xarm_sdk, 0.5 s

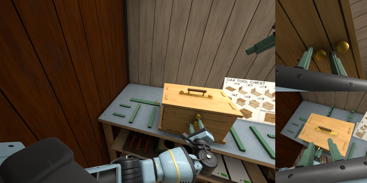R 663 -104 533, 46 51 -72, 75 -67 0, 34. L 654 -16 138, 97 26 0, 16 -57 80, 42. Base. Head 30 31. Camera 125 46 600, 74 44 -51, 51 -86 0
right.set_servo_cartesian([662.6, -103.6, 532.9, 179.9, -43.8, 48.2])
right.set_gripper_position(265)
left.set_servo_cartesian([653.6, -16.3, 138.0, 90.2, -36.5, 105.0])
left.set_gripper_position(327)
base.move(0.0, 0.0, 0.0)
head.move(30.5, 30.8)

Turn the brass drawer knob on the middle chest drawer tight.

right.set_servo_cartesian([662.5, -103.4, 533.2, 179.9, -43.8, 48.3])
left.set_servo_cartesian([653.8, -16.6, 137.7, 90.3, -36.5, 105.1])
left.set_gripper_position(26)
head.move(30.4, 30.8)
